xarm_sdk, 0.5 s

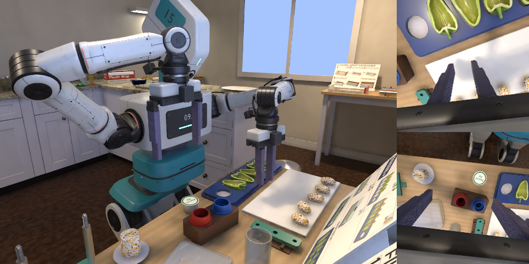R 310 -208 231, 0 0 -100, 0 100 0, 128. L 424 57 77, 4 -1 -100, 18 98 -1, 36. Base. Camera 777 -646 466, -64 71 -29, 74 67 -1
right.set_servo_cartesian([309.7, -207.7, 230.7, 179.9, 0.1, 179.9])
right.set_gripper_position(850)
left.set_servo_cartesian([423.7, 56.7, 77.2, -179.6, 2.5, 169.8])
left.set_gripper_position(242)
base.move(0.0, 0.0, 0.0)

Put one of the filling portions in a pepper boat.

right.set_servo_cartesian([309.7, -207.7, 231.1, 179.9, 0.1, 180.0])
left.set_servo_cartesian([542.6, 68.6, 69.2, -179.9, 7.1, 147.3])
base.move(-0.1, 0.0, 0.0)
